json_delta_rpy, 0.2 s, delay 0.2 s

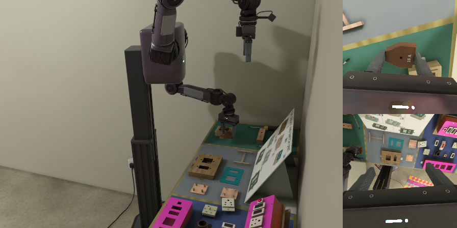R 425 -275 602, 0 0 -100, 0 -100 0, 110. L 367 93 69, 1 0 -100, -84 54 0, 60. Base. Camera 327 -1517 870, -16 91 -38, 99 15 -6

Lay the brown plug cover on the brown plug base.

{"right": {"position": {"x": -0.1, "y": 0.4, "z": 0.1}}, "left": {"position": {"x": -6.9, "y": 41.5, "z": 2.9}, "rotation": {"roll": -0.2, "pitch": 0.1, "yaw": 5.6}, "grip": 0.46}}
